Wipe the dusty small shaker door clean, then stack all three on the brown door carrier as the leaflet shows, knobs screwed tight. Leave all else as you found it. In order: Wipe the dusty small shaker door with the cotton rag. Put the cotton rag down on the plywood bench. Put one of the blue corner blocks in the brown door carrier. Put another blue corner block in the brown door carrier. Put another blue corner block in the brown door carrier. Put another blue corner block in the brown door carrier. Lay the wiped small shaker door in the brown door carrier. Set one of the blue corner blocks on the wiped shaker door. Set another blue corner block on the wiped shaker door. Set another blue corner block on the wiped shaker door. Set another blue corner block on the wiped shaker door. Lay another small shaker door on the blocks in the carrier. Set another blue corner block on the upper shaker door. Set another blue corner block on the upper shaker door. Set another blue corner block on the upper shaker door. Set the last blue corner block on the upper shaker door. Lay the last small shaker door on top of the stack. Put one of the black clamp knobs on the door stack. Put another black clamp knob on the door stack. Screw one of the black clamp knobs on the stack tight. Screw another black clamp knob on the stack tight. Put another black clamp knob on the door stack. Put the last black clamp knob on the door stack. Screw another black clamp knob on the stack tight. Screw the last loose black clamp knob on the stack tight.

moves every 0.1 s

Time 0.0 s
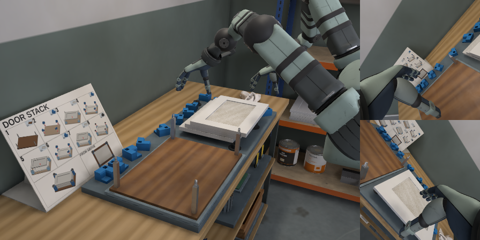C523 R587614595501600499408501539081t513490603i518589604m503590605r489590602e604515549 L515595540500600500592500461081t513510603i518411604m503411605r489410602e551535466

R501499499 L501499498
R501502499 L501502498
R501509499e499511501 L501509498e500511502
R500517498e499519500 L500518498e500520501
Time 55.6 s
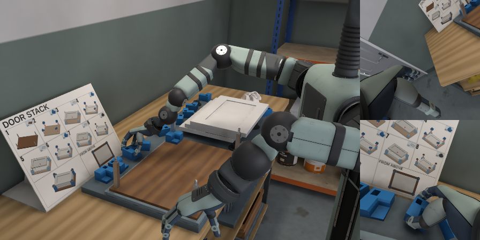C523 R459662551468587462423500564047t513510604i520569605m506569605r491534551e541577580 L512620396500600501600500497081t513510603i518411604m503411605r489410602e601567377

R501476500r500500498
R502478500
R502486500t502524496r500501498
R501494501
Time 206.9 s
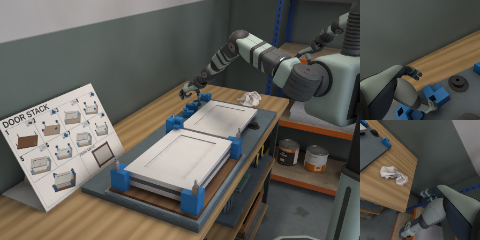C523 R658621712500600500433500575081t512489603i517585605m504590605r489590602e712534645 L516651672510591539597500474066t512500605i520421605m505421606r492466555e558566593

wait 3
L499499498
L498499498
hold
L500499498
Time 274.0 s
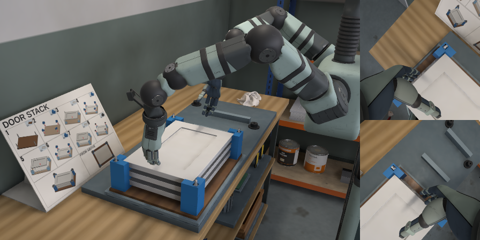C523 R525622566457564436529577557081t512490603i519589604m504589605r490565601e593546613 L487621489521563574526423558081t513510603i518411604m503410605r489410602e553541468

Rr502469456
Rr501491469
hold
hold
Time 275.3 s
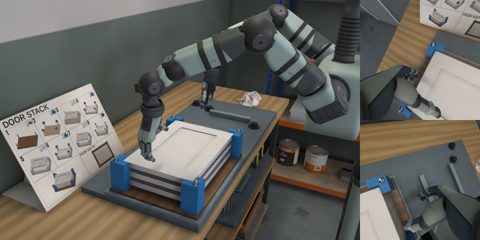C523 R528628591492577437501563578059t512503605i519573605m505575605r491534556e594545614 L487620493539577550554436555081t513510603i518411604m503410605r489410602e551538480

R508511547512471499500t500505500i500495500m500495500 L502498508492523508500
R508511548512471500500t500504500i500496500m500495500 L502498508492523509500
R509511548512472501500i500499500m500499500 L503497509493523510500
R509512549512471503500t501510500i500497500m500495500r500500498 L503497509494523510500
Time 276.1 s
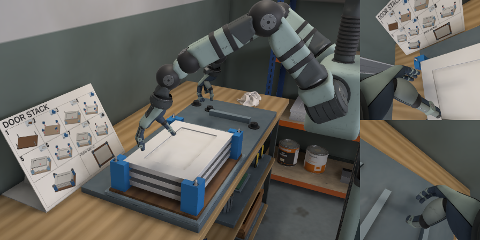C523 R534639631522594472434535567044t513512605i520568605m505568605r491534555e599543621 L487620498535593509592464514081t513510603i518411604m503410605r489410602e557529492

R511512548509471508500i500501500 L504498507499523512500
R512512548508471509500 L504498507500523512500
R512513548507471510500e521516536 L504498507501523512500
R512513548505471511500 L504499506502523512500
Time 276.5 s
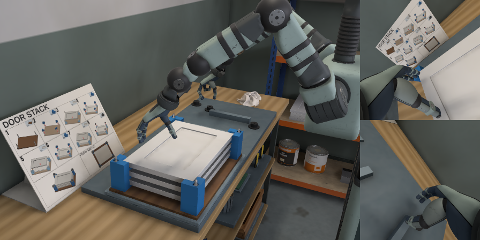C523 R537645654515599493406516531046t513510605i520569605m505569605r491534556e606547634 L488620501516599498596484477081t513510603i518411604m503410605r489410602e561526490

R511513549504471511500 L503499506503523511500
R511514546503472510500 L503499505504521510500
R509516536502478508500 L502499503503517508500
R506515524501485506500 L501499502502512505500
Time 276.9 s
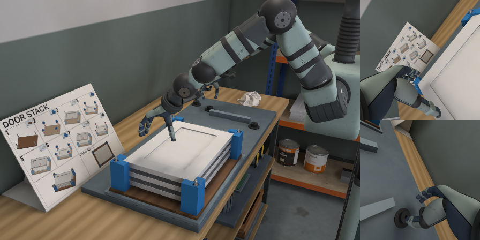C523 R540652673502600499400502496046t513510605i520569605m505569605r491534556e614559647 L488620503502600499587498451081t513510603i518411604m503410605r489410602e562526483

R504509512501492504500 L501500501502507503500
R502503504
hold
R501499499500500500500
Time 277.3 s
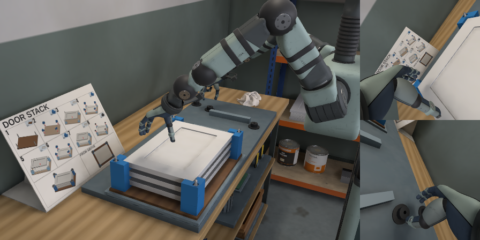C523 R540654675500600500400500491046t513510605i520569605m505569605r491534556e614563650 L488620503500600500585500447081t513510603i518411604m503410605r489410602e562527481

L501499499
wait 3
R500499498
R500499497 L500500498
R500499498
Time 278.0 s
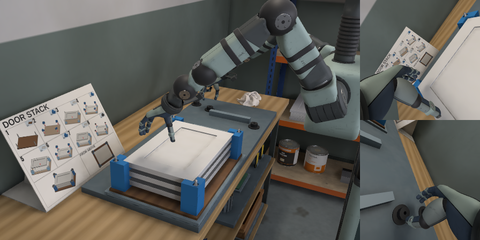C523 R540654675500600500400500491046t513510605i520569605m505569605r491534556e614563650 L488620503500600500585500447081t513510603i518411604m503410605r489410602e562527481

hold
hold
R501499499
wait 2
R503508500
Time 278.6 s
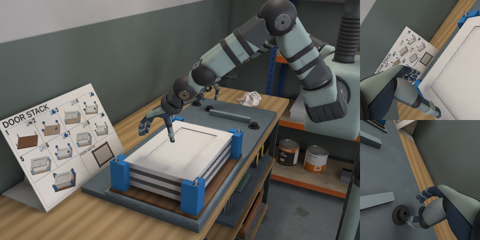C523 R540654674500600500400500491046t513510605i520569605m505569605r491534556e614563650 L488620503500600500585500447081t513510603i518411604m503410605r489410602e562527481

R505517501
R505520501 L501500500
R503519501
R502517500
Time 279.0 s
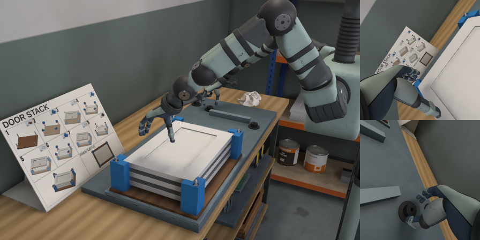C523 R541661675500600500400500491046t513510605i520569605m505569605r491534556e613569651 L488620503500600500585500447081t513510603i518411604m503410605r489410602e562527481

R501513499
R501507499
hold
hold
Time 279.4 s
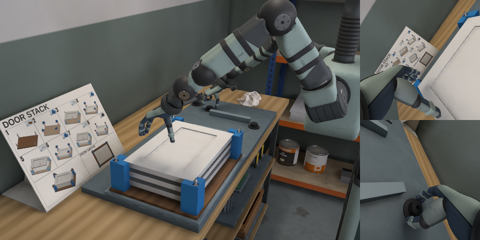C523 R542666675500600500400500491046t513510605i520569605m505569605r491534556e612572651 L488620503500600500585500447081t513510603i518411604m503410605r489410602e562527481

Rt500502500i500498500m500498500
Rt500505500i500495500m500495500
Rt500509500i500492500m500492500
Rt500510500i500490500m500490500
Rt500505499i500497499m500498499r500500499
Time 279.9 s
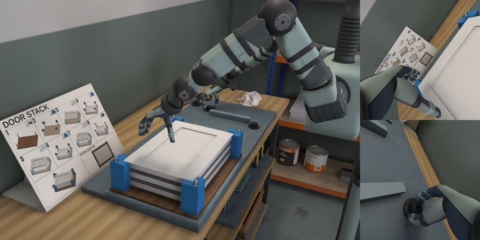C523 R542666675500600500400500491029t513519605i520560605m505560605r491534556e612572651 L488620503500600500585500447081t513510603i518411604m503410605r489410602e562527481

Rt500499500i500499500m500499500r501500500
Rt500504499i500497500m500497500
Rt501513497i499492499m500493499r500500498
Rt502522494i499488498m500489497
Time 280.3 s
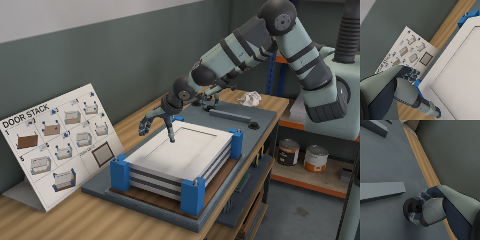C523 R542666675500600500400500491026t513520604i520558605m505559605r492534554e612572651 L488620503500600500585500447081t513510603i518411604m503410605r489410602e562527481

Rt502522493i499489497m500490496r500500497
R501497499t502522493i499488497m499489496r500500498
R501488499t501515496i499492498m499492497r500500498
R501479499t501513497i499493498m500493498r500500498
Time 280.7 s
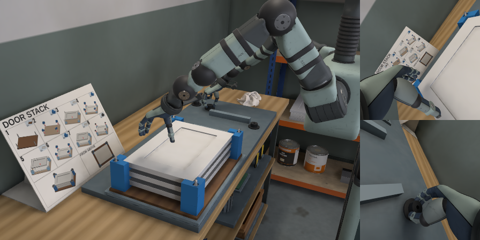C523 R542664675500600500400500491025t513521604i520558605m505558605r492534552e613570651 L488620503500600500585500447081t513510603i518411604m503410605r489410602e562527481

R501477499t501512497i499494498r500500498
R501480499t501511497m500494498r500500498
R501487499t501511498i499495499r500500498
R501494500r500501498
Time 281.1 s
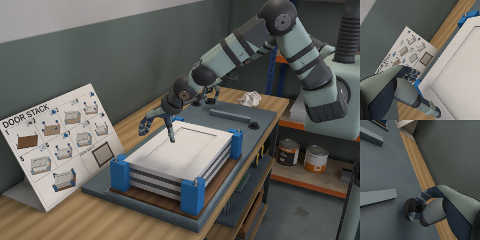C523 R542656675500600500400500491026t513520604i520558605m505558605r492534549e614564650 L488620503500600500585500447081t513510603i518411604m503410605r489410602e562527481

Rt501512497i499494499
Rr500501499
hold
hold
Rr500501499
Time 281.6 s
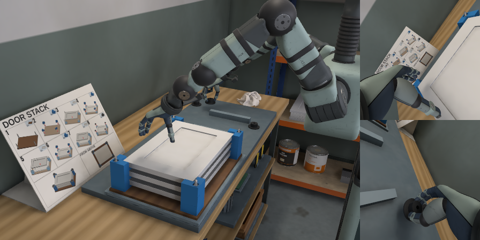C523 R542656675500600500400500491026t513520604i520558605m505558605r492535547e614564650 L488620503500600500585500447081t513510603i518411604m503410605r489410602e562527481

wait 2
Li501500500r500504501
Lm501500500r500526499
Li502500500m502500500r501551480
Lr502549458
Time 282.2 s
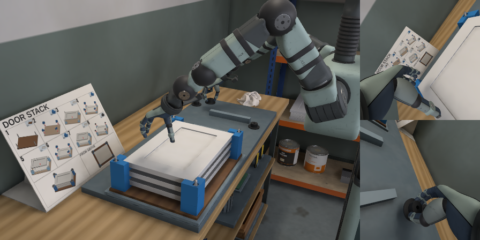C523 R542656675500600500400500491026t513520604i520558605m505558605r492536547e614564650 L488620503500600500585500447081t513510603i519411604m504410605r488439600e562527481

Lr503526458
Lr501507475
Lr500500490
hold
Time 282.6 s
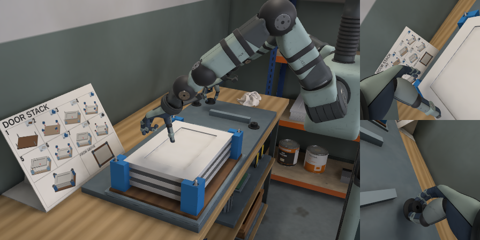C523 R542656675500600500400500491026t513520604i520558605m505558605r492536547e614564650 L488620503500600500585500447081t513510603i520411604m505410605r491466558e562527481

R503496499500501500500 L505500503500501500500t500498501i500507501m500503500
R507491498500503500500 L516501514500502500500t500494501i500511501m500507500r500500499
R512484498500505500500 L528503525500504500500t500491501i500513501m500509500
R517479498500507500500 L538504534500506500500t500489500i500511500m500510500
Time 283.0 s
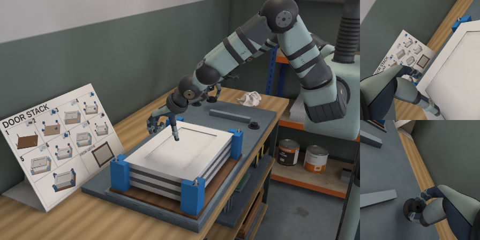C523 R544652675500600500400500495026t513520604i520558605m505558605r492536547e617560650 L493621509500600500583500445074t513506604i520422605m505417605r492466556e564525484

R520475498500508500500 L543505539500507500500t500491500i500506500m500511500
R521472497500509500500 L545505541500507500500t500494499i500506500m500511500
R522470497500510500500 L545506541500507500500t500495499m500505500
R522470497500510500500 L544506540500507500500t500497500m500505500
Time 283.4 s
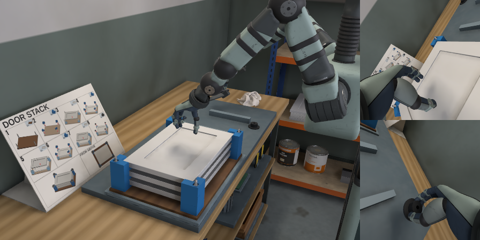C523 R553641674500600500400500508026t513520604i520558605m505558605r492536547e626548648 L511623528500600500577500436053t513496605i520430605m505429605r491466556e570521494

R522470497500510500500t500512497e525477493 L544506540500507500500t500496500
R522470496500510500500 L544506541501507499500t500496500
R521472496500509500500 L544506541501507499500t500498500i500502500
R519475497500508500500 L544506539500506500500t500493500i500505500m500504500r500500498
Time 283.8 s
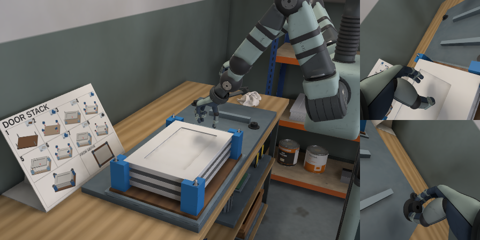C523 R562629674499600500403499523026t512520604i520558605m505558605r492536547e638537644 L530626547500600500570500429047t513491605i520431605m505431605r491466556e577519507

R516478497500507500500 L543506539500506500500t500499500i501500500m501500500r501500500
R512483497500505499500 L543506540500507500500i500498500m500499500r500500501e516503524
R507489498500503499500 L543509539500507500500m500498500r500500501e500506514
R503494498 L541517537501507500500i500499500e485512515
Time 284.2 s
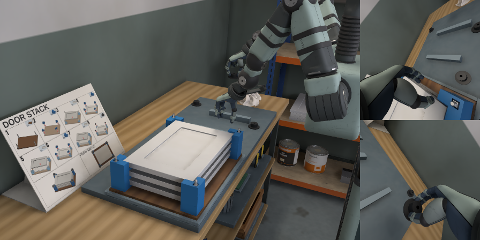C523 R567621673500600500405500530026t512520604i520558605m505558605r492536547e644532641 L548630565500600499563500422046t513490605i520431605m505432605r492466556e583520518

L535527532501506500500e474521523
L526540524500504500500e467533531
L517545515500503500500e467539533
L508538506e471536523
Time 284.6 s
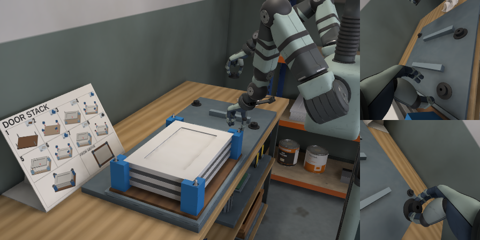C523 R567621673500600500405500531026t512520604i520558605m505558605r492536547e644532640 L559645577500600499558499418046t513490605i520431605m505431605r492466556e570532530

L503526500e477527513
L501513497e487515505
L500504498e496505502
L500500499
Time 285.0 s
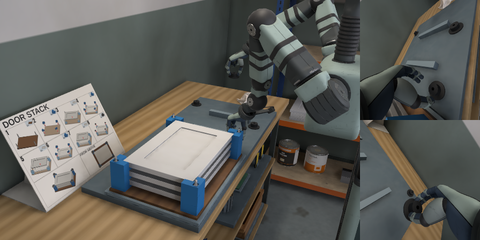C523 R567621673500600500405500531026t512520604i520558605m505558605r492536547e644532640 L560653577500600500557500418046t513490605i520431605m505431605r492466556e564540533

hold
hold
hold
hold
hold
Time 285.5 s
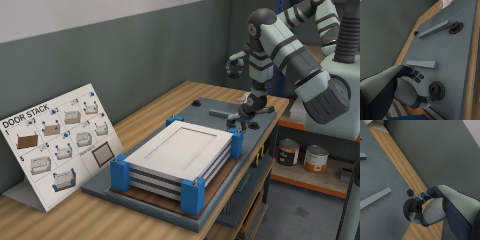C523 R567621673500600500405500531026t512520604i520558605m505558605r492536547e644532640 L560653577500600500557500418046t513490605i520431605m505431605r492466556e564540533

hold
R500499498t502512497 L500499498
hold
hold
hold
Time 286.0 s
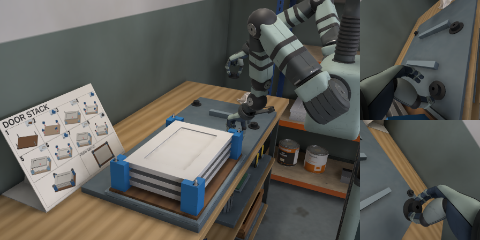C523 R567621673500600500405500531026t513520604i520558605m505558605r492536547e644532640 L559653577500600500557500418046t513490605i520431605m505431605r492466556e564539533

L500512501e485516502
L500523503e478528506
L500526502e484528509
L500521500e493521510
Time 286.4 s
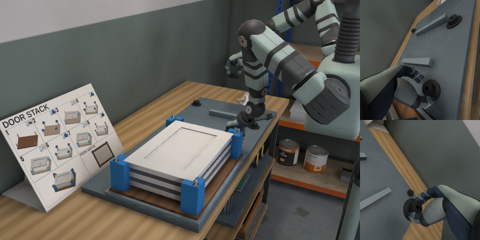C523 R567621673500600500405500531026t513520604i520558605m505558605r492536547e644532640 L559662578500600499557500418046t513490605i520431605m505431605r492466556e558548535

L501512499501500500500e497512506
hold
R501498498
Lt500498500i500502500m500502500
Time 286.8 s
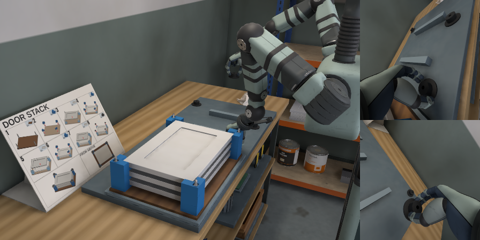C523 R567621673500600500405500531026t513520604i520558605m505558605r492536547e644532640 L559664578500600500557500418046t513490605i520431605m505431605r492466556e557551536

Lt500495500i500505500m500505500
L500500499t500491500i500509500m500508500
Lt500489500i500510500m500510500
Lt500495499i500502499m500502499
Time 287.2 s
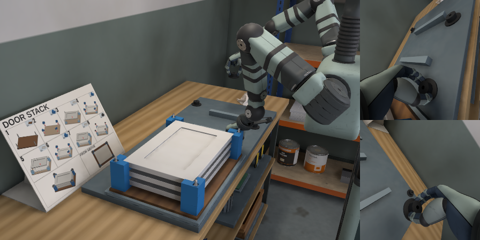C523 R567621673500600500405500531026t513520604i520558605m505558605r492536547e644532640 L559664578500600500557500418028t513481605i520441605m505440605r492466556e557551536

Rt500512497 Lt500501500i500501500m500501500
Lt500496499i499503500m500503500
Lt501487497i499508499m500508498r500500498
Lt502478494i499511498m500511497
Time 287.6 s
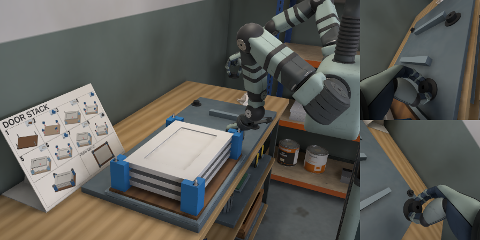C523 R567621673500600500405500531025t513520604i520558605m505558605r492536547e644532640 L559664578500600500557500418026t513480604i520442605m505441605r492466555e557551536

Lt502478493i499511497m500510496r500500497
L500497499t502478493i499511497m500511496
L500489499t502479494r500500498
L501480499t501481494m499510496r500500498
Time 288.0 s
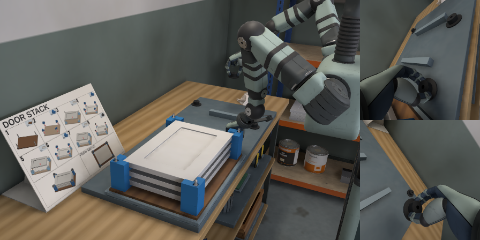C523 R567621673500600500405500531026t512520604i520558605m505558605r492536547e644532640 L559662578500600500557500418024t513479604i521442605m506442605r492466552e558549536

L501477499t501482495i498510498m499509497r500500498
L501480499t501484496i498508498m500508498r500500498
L501487498t502486496i498507498m500507498r500500498
L500494499t501487497i499507498m500506498r500500498
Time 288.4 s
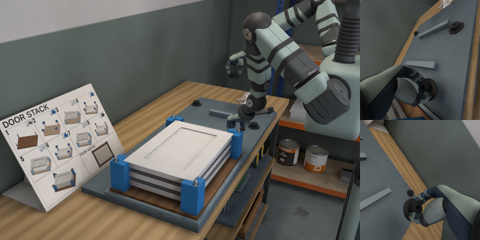C523 R567621673500600500405500531026t512520604i520558605m505558605r492536547e644532640 L559654578500600500557500418025t513479604i520442605m505442605r492466549e561542532

Lt501488497i499506498r500499498
Lt501489497
Li499506499r500499499
Lt501487497i499507499r500499499
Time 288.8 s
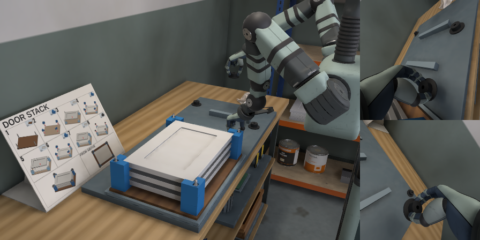C523 R567621673500600500405500531026t512520604i520558605m505558605r492536547e644532640 L559654578500600500557500418025t513480604i520442605m505442605r492465548e561542531

R501499498500499500500 L501497498t501483495i499509498m500508497
R500500497500493500500 L499483497500499500500t501482495
R499501496500485500500 L495467496500495500500
R498502495501478500500 L485458491500486500500t501483496
